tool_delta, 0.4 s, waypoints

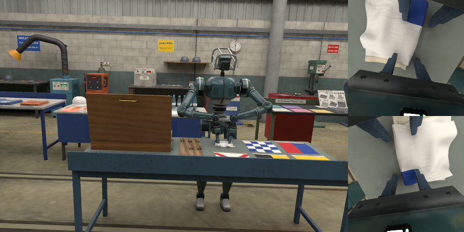R 402 657 2168, 14 99 -8, -1 -8 -100, 46. L 497 657 2161, -14 99 -9, 1 9 100, 46. Base. Camera 663, 1 20 98, 100 -3 0

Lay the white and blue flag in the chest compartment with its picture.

R500506503500500500484 L500493501500500500484 B500500500
